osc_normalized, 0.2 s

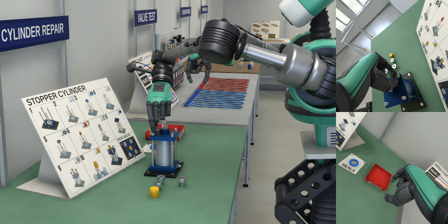R 446 -288 231, 0 0 -100, 100 -1 0, 23, tips 15 20 124, 15 73 125, 6 44 75, -10 40 66, -22 39 60. L 519 129 148, 0 0 -100, 8 -100 0, 9, tips 14 -30 124, 15 -63 125, 7 -45 63, -10 -43 56, -22 -42 51. Base. Camera 178 1563 525, 20 -96 -22, -98 -20 0

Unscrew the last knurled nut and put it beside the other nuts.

[0.000, 0.000, 0.000, 0.000, 0.000, 0.000, 0.53, 0.000, 0.000, 0.000, 0.000, 0.000, 0.000, 0.000, 0.000, 0.000, 0.000, 0.000, 0.000, 0.000, 0.000, 0.000, 0.003, 0.002, 0.010, 0.000, 0.001, -0.229, 0.82, -0.020, 0.069, 0.019, -0.009, -0.082, 0.022, 0.000, 0.000, 0.000, 0.000, 0.000, 0.000, 0.000, 0.000, 0.000, 0.000, 0.000, 0.000]
